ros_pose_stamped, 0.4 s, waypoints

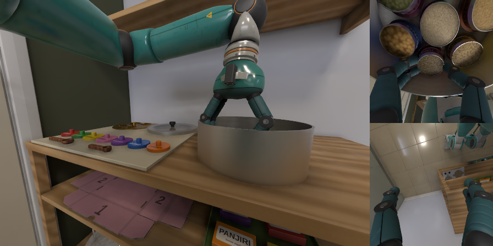R 247 -363 221, 0 1 -100, 0 100 1, 126, tips 0 -75 146, 12 74 147, -12 74 147. L 405 110 49, -18 2 -98, -11 -99 0, 46, tips 0 32 145, 12 -32 147, -12 -31 146. Base. Head 34 9. Camera 169 52 121, 82 56 -15, 57 -83 0
right_pose: {position: {x: 0.2473, y: -0.3634, z: 0.2210}, orientation: {x: 0.001, y: 1.000, z: 0.003, w: 0.001}}
right_gripper: {position: 0.1261}
right_thumb: {thumb_x: 0.0000, thumb_y: -0.0749, thumb_z: 0.1456}
right_index: {index_x: 0.0115, index_y: 0.0736, index_z: 0.1467}
right_middle: {middle_x: -0.0115, middle_y: 0.0736, middle_z: 0.1467}
left_pose: {position: {x: 0.4051, y: 0.1097, z: 0.0488}, orientation: {x: -0.994, y: 0.056, z: 0.090, w: 0.003}}
left_gripper: {position: 0.0461}
left_thumb: {thumb_x: 0.0000, thumb_y: 0.0317, thumb_z: 0.1451}
left_index: {index_x: 0.0115, index_y: -0.0320, index_z: 0.1466}
left_middle: {middle_x: -0.0115, middle_y: -0.0309, middle_z: 0.1462}
base: {forward: 0.0000, left: 0.0000, turn_left: 0.000}
head: {pan: 0.601, tilt: 0.150}

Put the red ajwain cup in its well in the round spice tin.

right_pose: {position: {x: 0.2482, y: -0.3639, z: 0.2210}, orientation: {x: 0.001, y: 1.000, z: 0.001, w: 0.000}}
left_pose: {position: {x: 0.4051, y: 0.1097, z: 0.0468}, orientation: {x: -0.994, y: 0.056, z: 0.090, w: 0.003}}
left_gripper: {position: 0.0325}
left_thumb: {thumb_x: 0.0000, thumb_y: 0.0303, thumb_z: 0.1451}
left_index: {index_x: 0.0115, index_y: -0.0310, index_z: 0.1466}
left_middle: {middle_x: -0.0115, middle_y: -0.0299, middle_z: 0.1462}
base: {forward: -0.0006, left: 0.0002, turn_left: 0.000}
head: {pan: 0.595, tilt: 0.160}
